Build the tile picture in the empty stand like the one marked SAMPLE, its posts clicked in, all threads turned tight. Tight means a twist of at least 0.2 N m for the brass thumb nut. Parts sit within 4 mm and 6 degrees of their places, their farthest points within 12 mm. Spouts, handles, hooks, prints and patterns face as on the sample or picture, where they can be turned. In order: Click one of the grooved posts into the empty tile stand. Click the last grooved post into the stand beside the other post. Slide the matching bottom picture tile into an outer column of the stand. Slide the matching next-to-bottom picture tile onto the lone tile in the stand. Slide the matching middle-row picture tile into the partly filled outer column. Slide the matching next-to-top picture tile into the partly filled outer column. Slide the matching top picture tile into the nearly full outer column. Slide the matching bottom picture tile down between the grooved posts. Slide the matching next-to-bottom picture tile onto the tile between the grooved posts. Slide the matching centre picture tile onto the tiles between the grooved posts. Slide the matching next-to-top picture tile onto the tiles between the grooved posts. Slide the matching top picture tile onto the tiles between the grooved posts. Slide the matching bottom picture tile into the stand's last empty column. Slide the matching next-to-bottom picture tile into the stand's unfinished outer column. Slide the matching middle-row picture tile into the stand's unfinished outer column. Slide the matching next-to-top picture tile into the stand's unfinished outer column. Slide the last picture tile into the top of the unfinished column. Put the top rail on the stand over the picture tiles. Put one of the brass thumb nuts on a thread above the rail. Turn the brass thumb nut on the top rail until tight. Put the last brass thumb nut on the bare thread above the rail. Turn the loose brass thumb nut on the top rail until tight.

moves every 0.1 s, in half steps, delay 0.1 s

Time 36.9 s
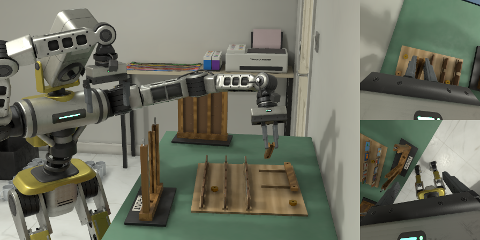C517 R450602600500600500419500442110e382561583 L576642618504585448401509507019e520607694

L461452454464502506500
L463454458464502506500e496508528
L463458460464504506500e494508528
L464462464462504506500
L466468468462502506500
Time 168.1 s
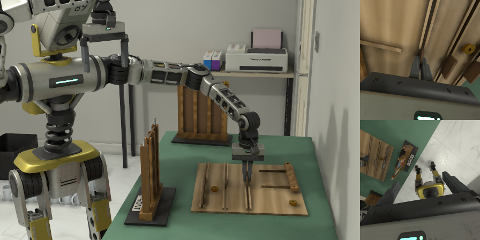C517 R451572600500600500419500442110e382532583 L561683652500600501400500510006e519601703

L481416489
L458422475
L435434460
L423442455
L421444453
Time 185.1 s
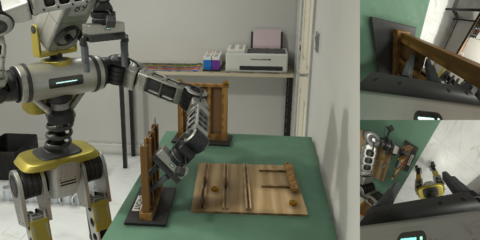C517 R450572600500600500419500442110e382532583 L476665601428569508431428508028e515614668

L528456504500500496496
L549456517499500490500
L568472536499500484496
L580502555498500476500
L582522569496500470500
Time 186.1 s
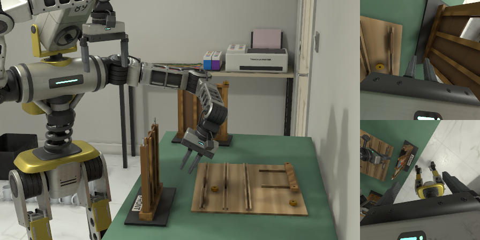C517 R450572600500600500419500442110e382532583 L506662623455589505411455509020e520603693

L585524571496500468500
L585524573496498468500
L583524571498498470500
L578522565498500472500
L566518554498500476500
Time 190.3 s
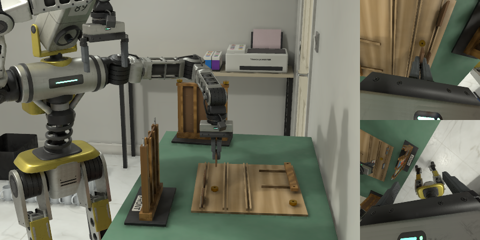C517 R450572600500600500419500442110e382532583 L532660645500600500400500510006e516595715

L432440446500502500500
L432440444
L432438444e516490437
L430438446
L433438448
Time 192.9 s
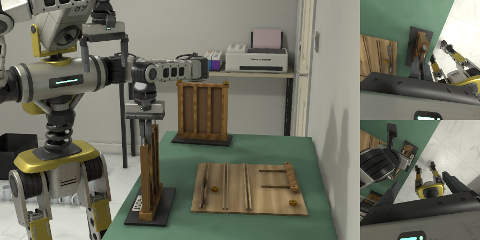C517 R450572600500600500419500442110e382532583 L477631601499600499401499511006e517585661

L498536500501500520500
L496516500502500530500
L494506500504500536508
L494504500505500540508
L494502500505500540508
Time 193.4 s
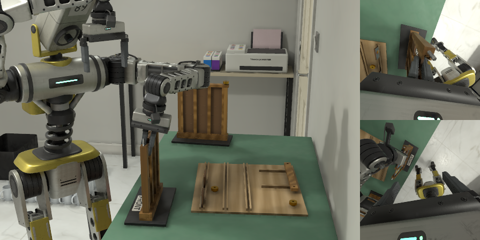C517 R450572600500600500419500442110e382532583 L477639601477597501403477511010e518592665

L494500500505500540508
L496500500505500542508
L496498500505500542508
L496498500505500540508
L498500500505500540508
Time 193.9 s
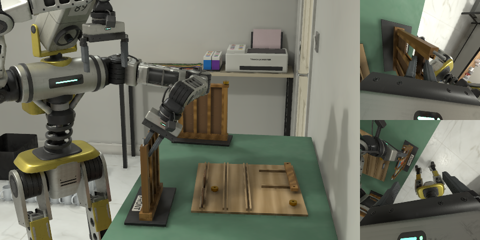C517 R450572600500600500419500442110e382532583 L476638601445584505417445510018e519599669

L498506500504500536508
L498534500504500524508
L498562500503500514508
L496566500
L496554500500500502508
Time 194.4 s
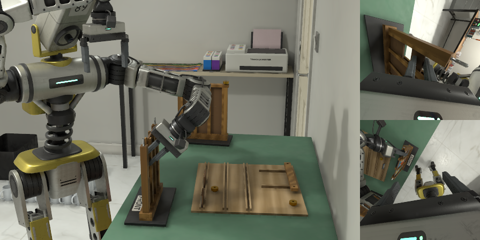C517 R451573600500600500419500442110e382532583 L476644601429570507431428508020e518606669

L496542502
L496532500
L496516500500502500508
hold
L496504500500500500500
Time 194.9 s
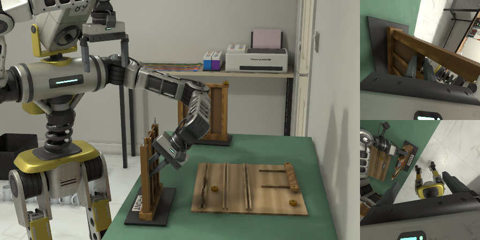C517 R450572600500600500419500442110e382532583 L476654601428569507431428508018e517610669

hold
hold
hold
L496504500500500500510
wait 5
L504486500
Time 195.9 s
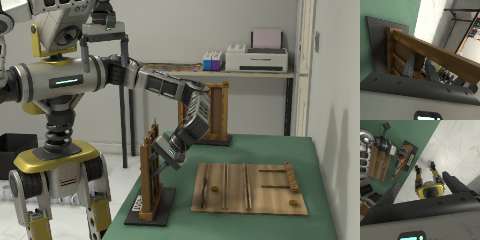C517 R450572600500600500419500442110e382532583 L476655601428569507431428508028e516611669

L512466499
L526458500500500496496e508470501
L546464505499500488500
L561488514499500478496
L564520522498500470500
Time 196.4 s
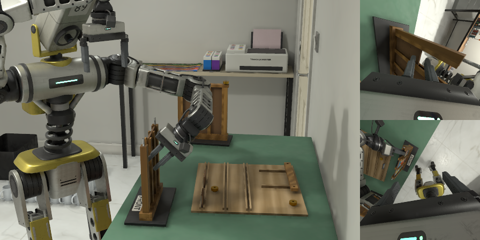C517 R450572600500600500419500442110e382532583 L481647602431572507428431508024e518606670

L562542526498500466500
L562548526496498464500
L562548528496498462500
L564548528498500462500
L564546528498500462500
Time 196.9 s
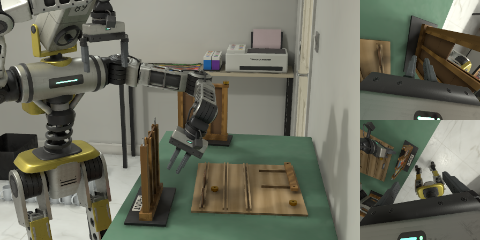C517 R450572600500600500419500442110e382532583 L499657608457590504410457509020e520603678

L564546528496500462500
L562544526496500464500
L558540524498498466500
L549534521498498472500
L537524516499500480500
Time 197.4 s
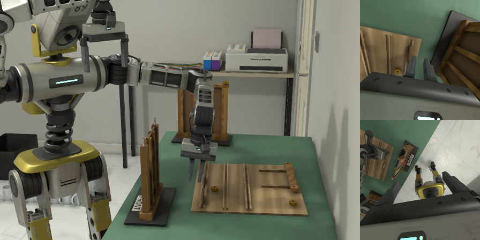C517 R450572600500600500419500442110e382532583 L516669616490599501401490509020e520602686

L521514511499500486500
L508506503
hold
hold
hold
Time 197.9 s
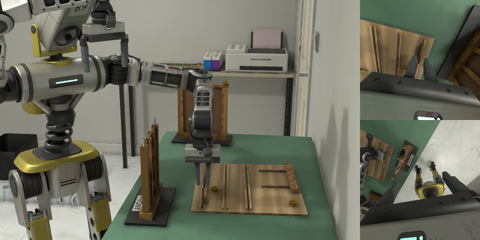C517 R450572600500600500419500442110e382532583 L521673618501600500400501509020e520603689

hold
L500520498
L500540498500500502500
L500548498
L500540498
L498524500
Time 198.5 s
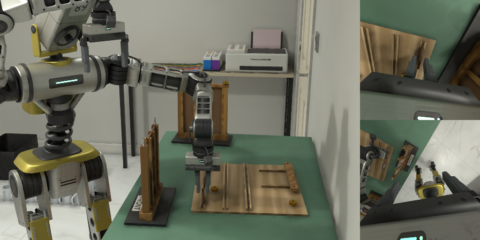C517 R450572600500600500419500442110e382532583 L521681618500600500400500509020e520605687

hold
L500500500
L500500500500500500496
hold
L500500500500500500496
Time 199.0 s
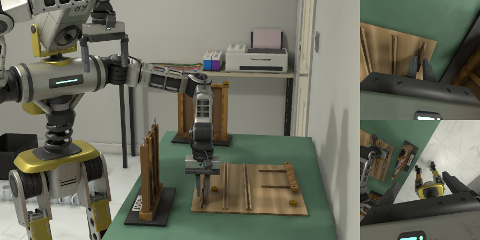C517 R450572600500600500419500442110e382532583 L521682618500600500400500509016e520607687

hold
L500500500500500500497
hold
L500500500500500500497
hold
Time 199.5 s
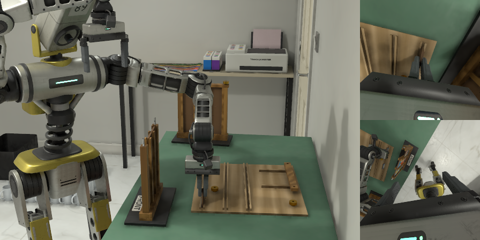C517 R450572600500600500419500442110e382532583 L521682618500600500400500509006e520607687

hold
hold
L500480500
L500456500500500500506
L496432498
L490420497e506464506
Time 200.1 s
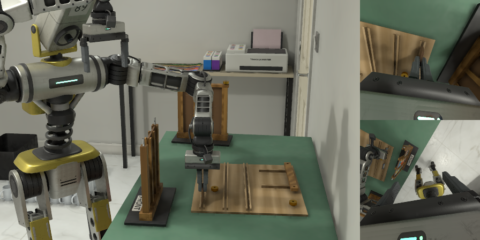C517 R450572600500600500419500442110e382532583 L521678618500600500400500509005e520605687

L473414490500502500500
L457416485
L447418479
L442420478
L442420478
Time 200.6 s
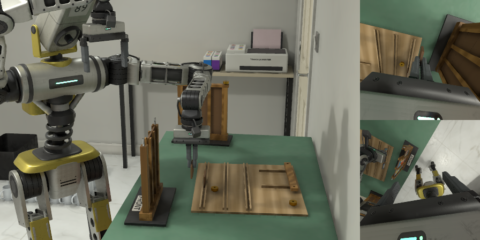C517 R450572600500600500419500442110e382532583 L511653614500600500401500510006e521597686

L442420478
L442420478
L442422478500502500500
L440422478
L440424476
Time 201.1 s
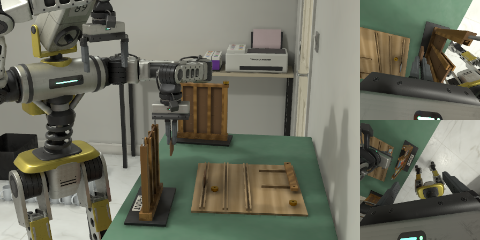C517 R450572600500600500419500442110e382532583 L495631608500600500401500511006e521590675

L436440476e485460447
L436458476e481450451
L447478479e484462463
L461492484500500500500
L479500491
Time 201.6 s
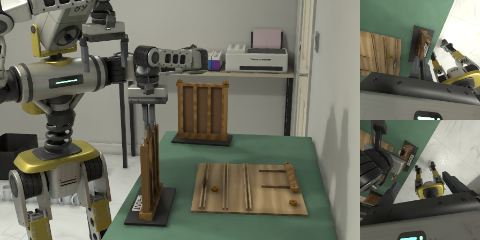C517 R450572600500600500419500442110e382532583 L479619602500600500401500511006e516579662

L494500496
hold
hold
hold
L500510498500502500508
L500518498
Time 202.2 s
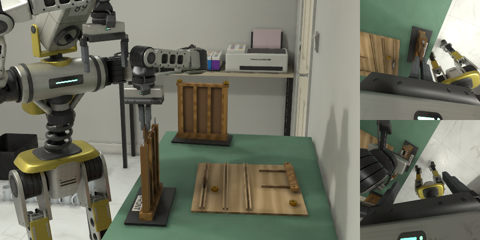C517 R450572600500600500419500442110e382532583 L477619601500600500401500511006e516579660

L500522498
L500524500
L500536500498500500508
L500548500
L500554500
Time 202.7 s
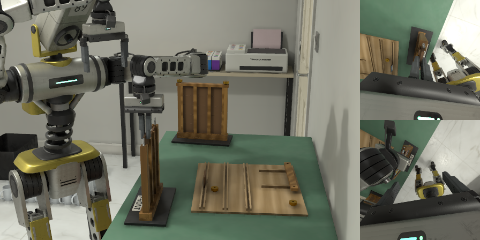C517 R450572600500600500419500442110e382532583 L477627601500600499401501512006e516582660

L500554500
L500552500
L500548500
L500536500
L500524500
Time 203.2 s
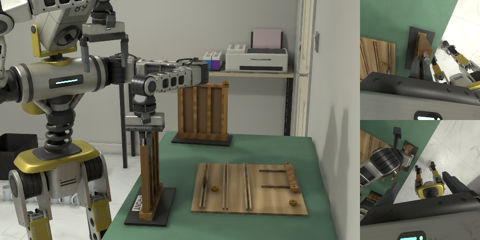C517 R450572600500600500419500442110e382532583 L477640601500600499401501512006e517589661

L500512498
L500504500
hold
hold
L500500500502500500513
hold
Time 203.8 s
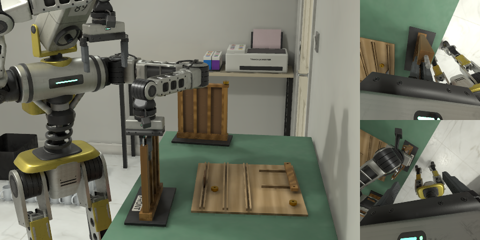C517 R450572600500600500419500442110e382532583 L477643601500600499401500512007e517591661

hold
hold
L500488500
L500466500
L500438500
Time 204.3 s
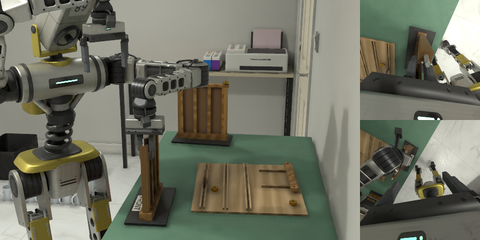C517 R450572600500600500419500442110e382532583 L477641601500600500401500512019e517590661

L502416502
L517424521
L545460553
L565502574500498500500
L567534576e521520603
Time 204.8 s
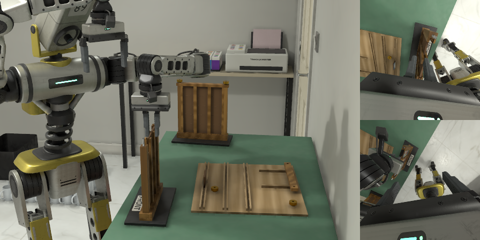C517 R450572600500600500419500442110e382532583 L484626608501600500401501512019e518583667

L561556570e512520601
L558566566e504524594
L558570566
L556570567500498500500
L556570565
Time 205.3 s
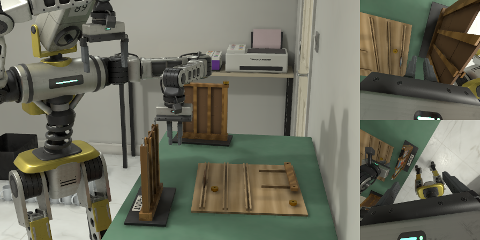C517 R450572600500600500419500442110e382532583 L500642627500600500401500511019e521590694

L556570563
L556570565
L556570565
L556568563
L552564559
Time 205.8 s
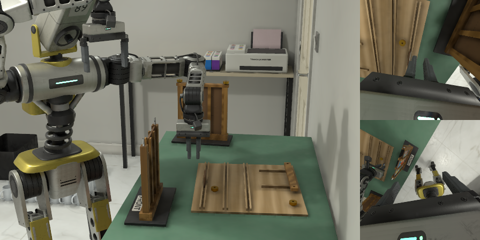C517 R450572600500600500419500442110e382532583 L516661645500600500401500510019e516594715

L543554549
L532538536500498500500
L519524523
L509510509
hold
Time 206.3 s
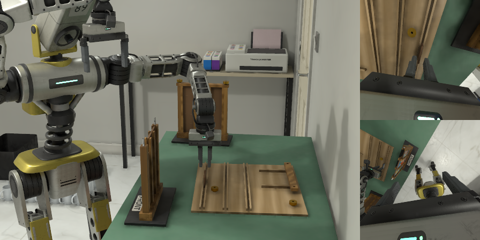C517 R450572600500600500419500442110e382532583 L525673655500600500400500509019e512594722

hold
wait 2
L498520498
L496540498
L498546498
L500540500
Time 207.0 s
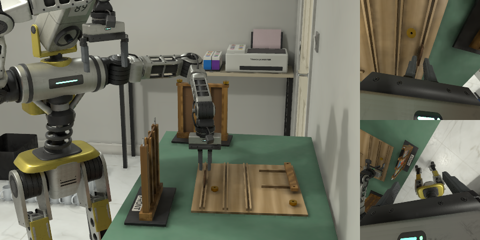C517 R450572600500600500419500442110e382532583 L524677655500600500400500510019e513595721

L500524500
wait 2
L500498500500500500496
hold
L500500500
hold
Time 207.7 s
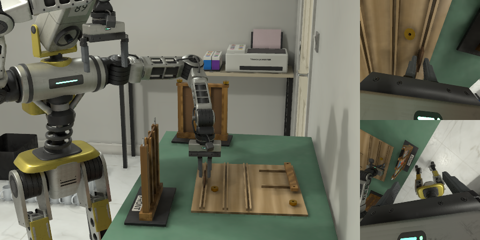C517 R450572600500600500419500442110e382532583 L524682655500600500400500509019e514596719

hold
hold
L500500500500500500496
hold
L500500500500500500497
hold
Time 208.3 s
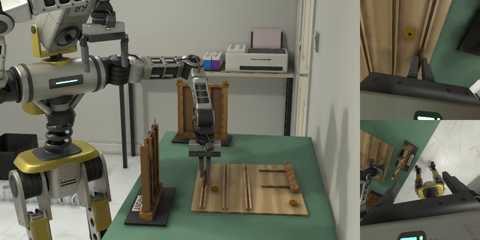C517 R450572600500600500419500442110e382532583 L524682655500600500400500509011e514596719

L500500500500500500497
hold
hold
L500500500500500500506
hold
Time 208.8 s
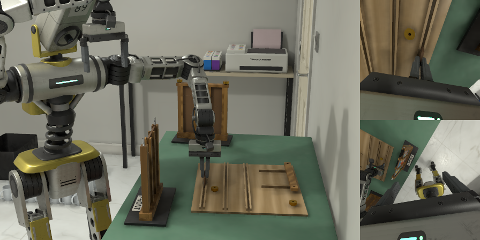C517 R450572600500600500419500442110e382532583 L524682655500600500400500509005e514596719

hold
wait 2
L500478500
L500456500
L496432496
L489418491
